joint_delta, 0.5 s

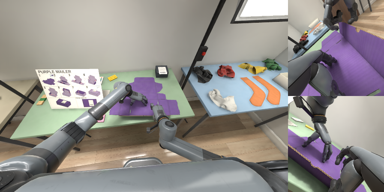R joints -6 42 -55 121 -39 -55 81, 434 -93 68, 38 8 -92, 92 2 38, 24, tips 17 18 107, 26 74 109, 6 44 75, -13 40 67. L joints 34 22 -41 80 69 -67 -55, 547 9 16, 2 -3 -100, 2 100 -3, 96, tips 17 13 122, 29 -106 123, 6 -109 124, -18 -107 121. Torso joints 654. Base. Head -4 52. Camera 118 -3 663, 62 -5 -79, -7 -100 0

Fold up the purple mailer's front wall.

R670470549464909360320497t500503499i500500500m500499500r500500500 L515483477458484497507500t500500500m500498502 T499
